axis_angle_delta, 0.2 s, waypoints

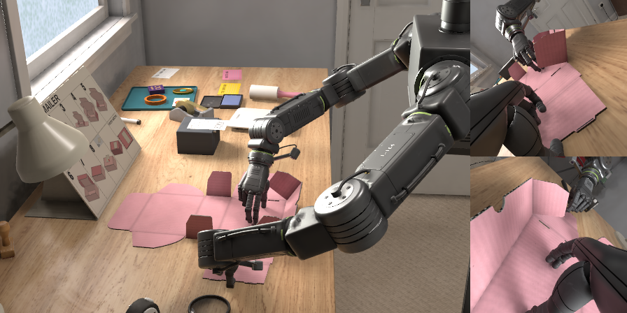R 461 -22 764, 1 1 -100, 18 98 1, 68, tips 13 -1 105, 20 80 105, 5 79 105, -8 34 56, -18 33 50. L 473 229 754, 1 -24 -97, -5 97 -24, 27, tips 13 -12 91, 13 -66 92, 6 -37 62, -8 -34 56, -18 -33 50. Base. Camera 228 1391 1590, 18 -89 -43, -98 -19 -2

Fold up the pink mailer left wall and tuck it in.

right position: -0.1 -0.1 -1.5; rotation: -0.68 0.73 0.07 1.1; gripper: 5.3; thumb: 0.1 0.8 0.1; index: 0.0 0.0 0.0; middle: 0.0 0.3 0.2; ring: 0.0 0.0 0.0; little: 0.0 0.0 0.0
left position: 0.1 -0.6 -0.2; rotation: -0.68 0.63 -0.37 0.4; gripper: 2.5; thumb: 0.0 -0.2 -0.1; index: 0.0 0.0 0.0; middle: 0.0 0.0 0.0; ring: 0.0 0.0 0.0; little: 0.0 0.0 0.0
base: 0.0 0.0 0.0
